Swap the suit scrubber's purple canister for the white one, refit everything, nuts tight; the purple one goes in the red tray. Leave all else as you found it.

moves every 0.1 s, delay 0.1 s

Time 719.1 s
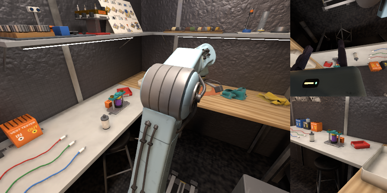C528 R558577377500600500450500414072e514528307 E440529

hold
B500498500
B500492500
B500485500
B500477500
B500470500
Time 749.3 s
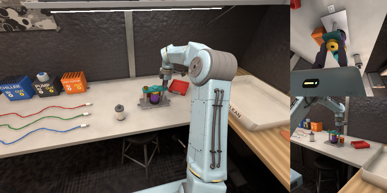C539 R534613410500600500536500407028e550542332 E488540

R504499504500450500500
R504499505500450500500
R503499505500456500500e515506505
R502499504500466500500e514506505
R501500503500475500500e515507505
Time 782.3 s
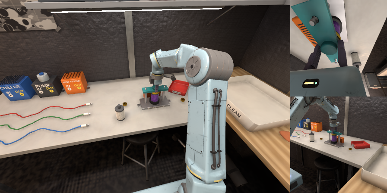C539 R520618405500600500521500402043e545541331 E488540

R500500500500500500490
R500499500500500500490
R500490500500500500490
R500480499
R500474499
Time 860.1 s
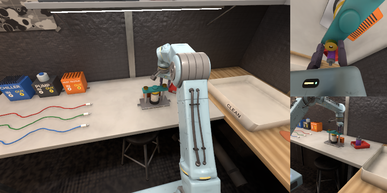C539 R529614415500600500405500530038e536544335 E488540

R500500491500446500500
R501500491501445500500
R503500492501445500500
R505500493500447499500
R506500495500448499500
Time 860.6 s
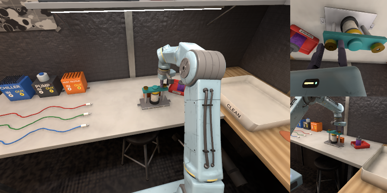C539 R530614410501600500426501433038e543541332 E488540

R507500495500448500500
R508500496500448500500e519500498
R508500499500449500500
R508500500500450500500
R507501502500449500500
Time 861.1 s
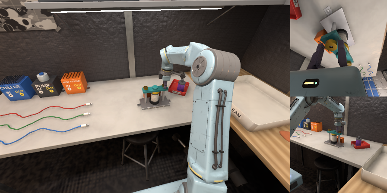C539 R534614409501600500514500401038e551542331 E488540

R508500503500449500500
R507500504500452500500
R505500505500453500500e516508506
R504500506500456500500e515509507
R503500506500461500500
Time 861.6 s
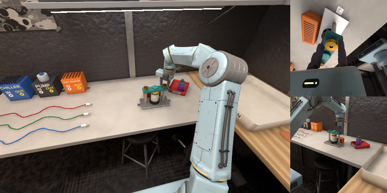C539 R537614411501600500587500451038e559545334 E488540

R500500505500470500500
R499500503500484500500
hold
hold
hold
R499500500500500500462
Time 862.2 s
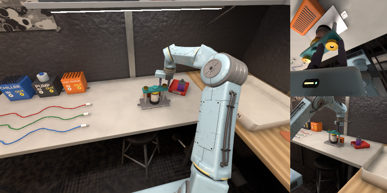C539 R537614412500600500597500477038e560547335 E488540

hold
R499500500
R499500500500503500500
R499500499500514500500
R499500497500527500500
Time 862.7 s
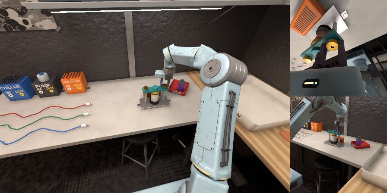C539 R537614412500600500596500473029e559547335 E488540

R497500496500539500500
R496500496500547500500
R495500496500550501500
R494500497500550501500
R494500498500549500500
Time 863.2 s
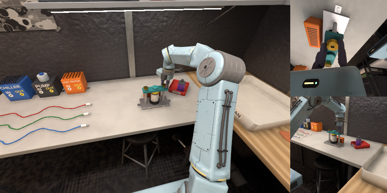C539 R535614410500600500547500411029e554543332 E488540

R494500500500550500500
R494500501500550500500
R494500502500552500500
R494500503500552500500
R495500504500553500500e490502502
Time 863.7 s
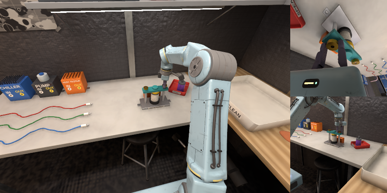C539 R532614410501600500454500411028e546542332 E488540

R496500505500553501500
R497500506500554501500
R498500507500554500500
R499500507499555500500
R501500507499554501500
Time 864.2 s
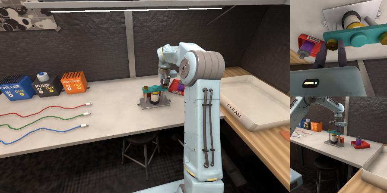C539 R530614413501600500400501494029e539543334 E488540

R502500507500555501500
R504500506500556500500
R505500505500555501500
R506500504500556501500
R507500503500555500500
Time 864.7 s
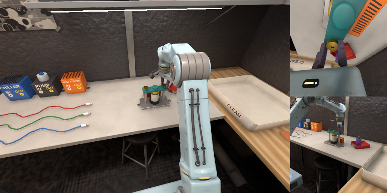C539 R531614416500600500445500583029e533545336 E488540

R507500501500555500500
R507500500499555501500
R507500498499556501500
R506500497499555500500
R505500495499555500500
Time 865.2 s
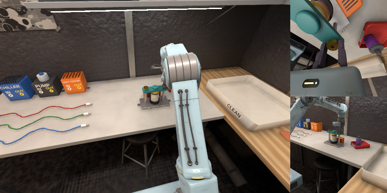C539 R535614416500600501546499589029e526546336 E488540

R504500494499555500500
R503500493499556500500
R502500493499555501500e488500498
R500500493499556501500e487501498
R499500493499556501500
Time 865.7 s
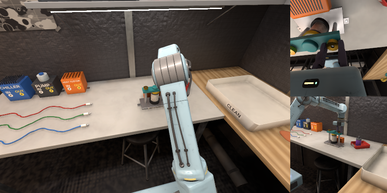C539 R537614413501600501600499504029e519547334 E488540

R498501494499548501500e481506499
R498501496499536501500e477510502
R498501498499520501500e482509503
R499501499500507500500
R500501500500501500500
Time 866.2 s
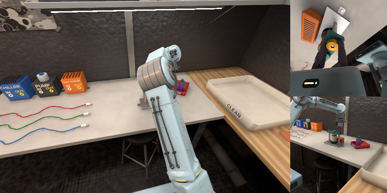C539 R536614411500600500581500441029e509550334 E488540

hold
R500501500500499500510
R501501499500499500509
R501500499500498500500e497502501
R503500500500488500500e498503502
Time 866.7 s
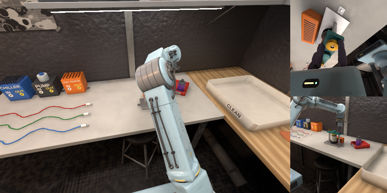C539 R536614411501600500581500441038e509550334 E488540

R504500503500474500500
R504500506500459500500
R502499508501448500500
R500500509501443500500
R498499509501442500500
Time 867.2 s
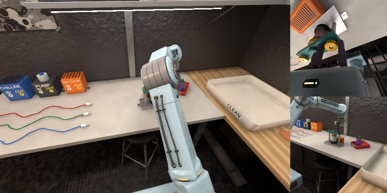C539 R538614413500600500600499507038e517548336 E488540

R496500508500442500500
R495499507500443500500
R494500506500442500500
R492500504501443500500
R491500502501443500500
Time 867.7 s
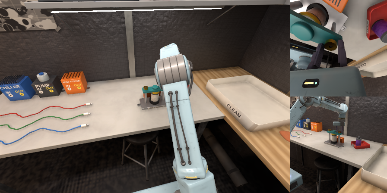C539 R535614417500600500539500592038e525548337 E488540

R491500500500442500500
R491500498500442500500
R491500496501442500500
R493500494501443500500
R494500494500443499500
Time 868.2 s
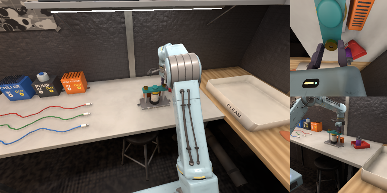C539 R530614416500600501435499576038e531545336 E488540

R496500493500444499500
R497500492500444500500
R500500491500445500500
R501500491501446500500
R503500491501446500500
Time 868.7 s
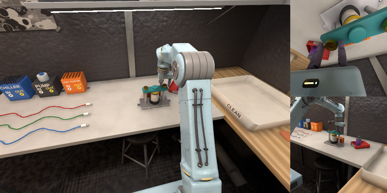C539 R529614412500600500402500479038e538542332 E488540

R505500493500446500500
R506500495500447500500
R507500495500448500500
R508500496500448499500
R507500499501449500500
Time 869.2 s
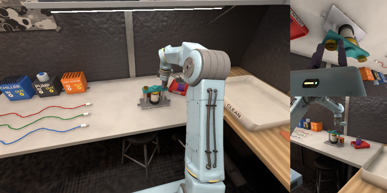C539 R532614409500600500466500406038e545541331 E488540

R507500500501449500500
R508500501500450500500
R508500503500450500500
R507501505500450500500
R506500506500450500500
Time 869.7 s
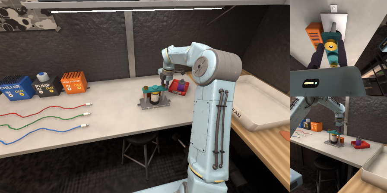C539 R536614409500600500559500419038e553543332 E488540

R504500506500453500500e516509507
R502500506500460500500e516509507
R501500505500473500500e512507506
R499500502500488500500e506504503
hold
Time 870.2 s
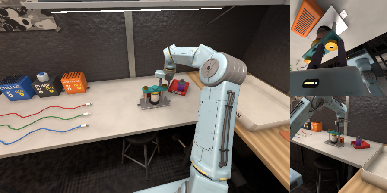C539 R537615412500600500597500476038e560547335 E488540

R500500500500500500500
hold
R500500500500500500462
R499500500
R498500500
hold
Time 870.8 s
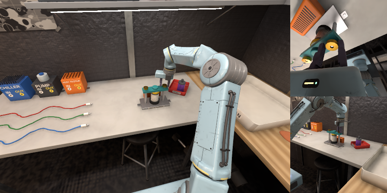C539 R537614412500600500597500477028e559547335 E488540

R500500499500506500500
R500500498500519500500
R499500496500531500500
R498500495500542500500
R497500495500548500500
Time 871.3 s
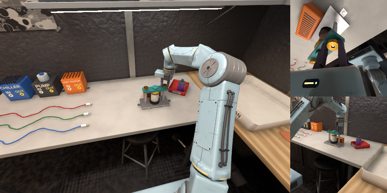C539 R536614411500600500584500446027e557545334 E488540

R496500496500550500500
R495500497500550500500
R494500498500551500500
R494500499500552501500
R494500500500552501500
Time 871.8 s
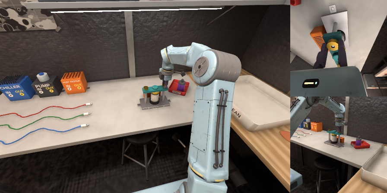C539 R533614410501600500503500400027e549542332 E488540

R494500501500551500500
R494500503500552500500
R495500504499552501500
R496500505499553501500
R497500506499553500500
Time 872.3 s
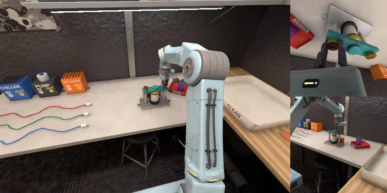C539 R530614411500600500418500442027e541542332 E488540

R498500506499553500500
R499500507500554501500
R500500507500555501500
R502500506500554501500e493505505
R503500506500555501500e493505505
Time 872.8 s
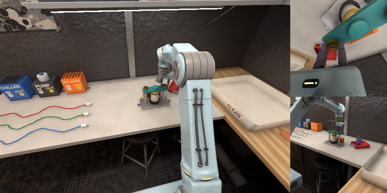C539 R530614414501600500408501540027e535544335 E488540

R505500505500556501500
R506500504500556501500
R506500503500556501500
R507500502500556501500
R506500500500548501500
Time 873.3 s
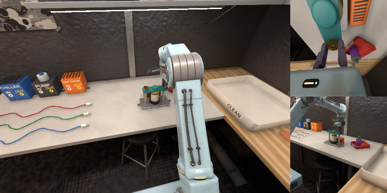C539 R533614416501600500491500600027e529546336 E488540

R505500500500539501500
R504500499500531501500
R503500499499526500500
R503500499499524500500
R503500499500523500500
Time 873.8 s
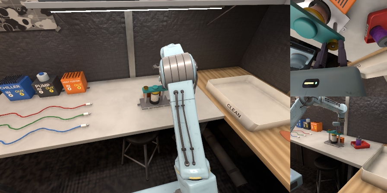C539 R535614416501600500555499584027e525546336 E488540

R503500498500523501500
R503500498499523501500
R502500498499524500500
R502500498499524500500
R502500497499523500500
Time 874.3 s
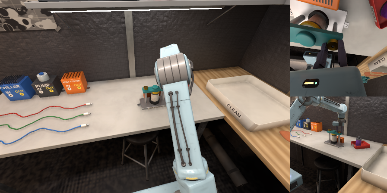C539 R536614415500600500586499552027e522547335 E488540

R502500497500523500500
R501500498500519500500
R501500498499513500500
R500500500500497500500
hold
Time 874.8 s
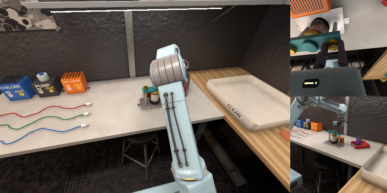C539 R536614414501600500597499525027e520547335 E488540

hold
hold
hold
R500500500500499500513
hold
R502500501499499501500
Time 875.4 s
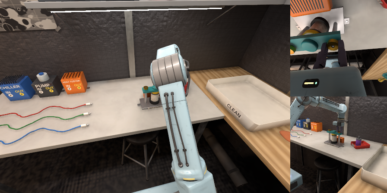C539 R536614414501600501596499528033e520547335 E488540

R504500501
R503500501
hold
hold
hold
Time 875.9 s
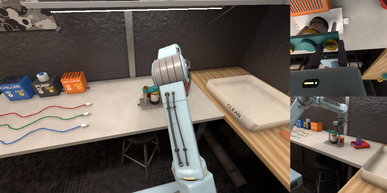C539 R537614414500600500596500529040e521547336 E488540

R500488500500500500503
R500475499501498500503
R501465495501491500500
R501462489500481500500
R501470481500466500500
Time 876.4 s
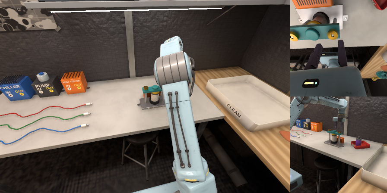C539 R537600412500600500590500543043e523543331 E488540

R501478474501453500500
R501484471501448499500
R501486470500447499500
R502488471500447499500
R502488471500446500500
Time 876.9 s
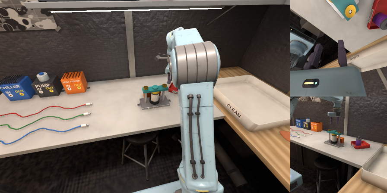C539 R538591397500600501516499599043e531531315 E488540

R501489472500449500500
R501490475500454500500
R501492480500463499500
R501494486500474499500
R500497493499487500500
